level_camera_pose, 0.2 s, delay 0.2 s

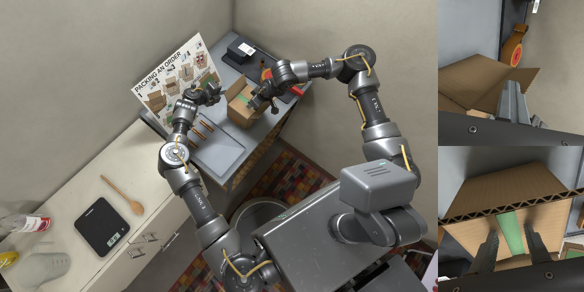R 135 904 563, -28 92 25, -66 0 -75, 38. L 15 867 614, 72 44 54, 35 -90 26, 0. Base. Camera 1036, -2 93 36, 100 2 0
R534726391472592525434500425038 L504717403572544554535410526000 B500500500

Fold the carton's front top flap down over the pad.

R533727391472593525434500425038 L512715396572544554535410526000
